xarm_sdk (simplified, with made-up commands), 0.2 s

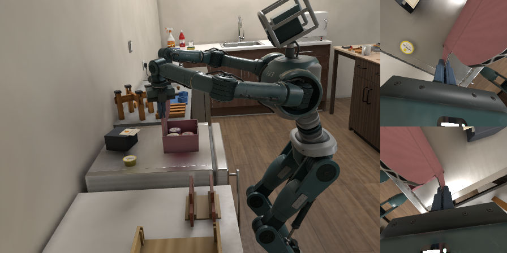R 585 -122 244, 5 14 -99, 96 -27 1, 2. L 581 137 240, 5 -13 -99, -95 -31 0, 3. Base. Camera 378 1437 671, 6 -93 -35, -100 -4 -7
right.set_servo_cartesian([585.4, -122.4, 243.8, 179.6, -8.4, 74.2])
right.set_gripper_position(19)
left.set_servo_cartesian([580.7, 137.1, 240.5, -179.8, -7.9, -72.0])
left.set_gripper_position(20)
base.move(0.0, 0.0, 0.0)

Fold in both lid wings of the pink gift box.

right.set_servo_cartesian([576.8, -119.0, 244.8, 180.1, -8.3, 61.6])
right.set_gripper_position(36)
left.set_servo_cartesian([572.4, 133.9, 240.5, -180.1, -7.6, -59.4])
left.set_gripper_position(36)
base.move(-0.1, 0.1, 0.0)
